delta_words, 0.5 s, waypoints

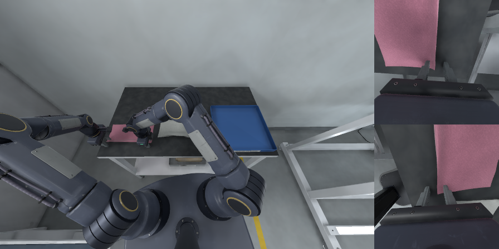R -235 700 337, 0 100 3, 2 -3 100, 34. L -491 699 342, 1 100 3, -2 3 -100, 34. Base. Camera 1474, 0 83 56, 100 0 0

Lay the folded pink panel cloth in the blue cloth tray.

R down 3 away 1 close 9 L down 3 away 1 close 9 B500500500
